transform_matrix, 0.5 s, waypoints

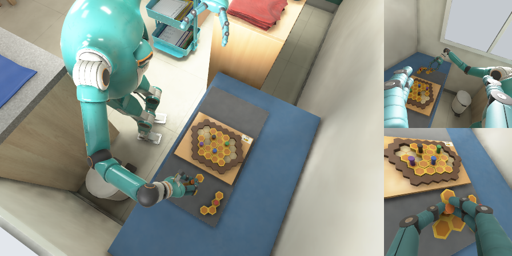R 466 -510 110, 54 41 -73, 79 -54 29, 7, tips 0 -13 144, 12 9 145, -12 14 147. L 425 -73 460, -17 -94 -29, -98 11 19, 126, tips 0 75 145, 12 -74 147, -12 -74 147. Base. Camera 492 -636 1017, -7 36 -93, 98 19 0
right matrix: 0.275 0.793 0.544 0.466 0.741 -0.535 0.406 -0.510 0.613 0.291 -0.734 0.110; gripper: 0.007; thumb: 0.000 -0.013 0.144; index: 0.012 0.009 0.145; middle: -0.012 0.014 0.147
left matrix: 0.147 -0.975 -0.165 0.425 -0.315 0.112 -0.943 -0.073 0.938 0.191 -0.290 0.460; gripper: 0.126; thumb: 0.000 0.075 0.145; index: 0.012 -0.074 0.147; middle: -0.012 -0.074 0.147
base: 0.000 0.000 0.000

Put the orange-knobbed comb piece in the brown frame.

right matrix: 0.636 0.355 0.685 0.474 0.471 -0.882 0.019 -0.443 0.611 0.310 -0.728 0.111; gripper: 0.000; thumb: 0.000 -0.007 0.142; index: 0.012 0.008 0.145; middle: -0.012 0.005 0.144
